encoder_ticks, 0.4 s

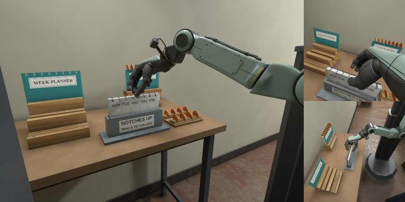R joints 69 -5 119 5 -61 29, 315 -463 979, 45 -16 -88, -2 -99 17, 32, tips 19 31 149, 31 82 150, 8 82 150, -13 48 79. Torso joints 740. Base. Camera 556 127 1112, -45 -85 -27, -88 47 -1
2836,1988,3406,2103,1353,2375,32,19,31,149,31,82,150,8,82,150,-13,48,79,740,0,0,2048

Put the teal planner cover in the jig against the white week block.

2833,2006,3432,2098,1311,2382,36,20,29,149,31,84,150,8,83,150,-13,48,80,740,0,0,2048
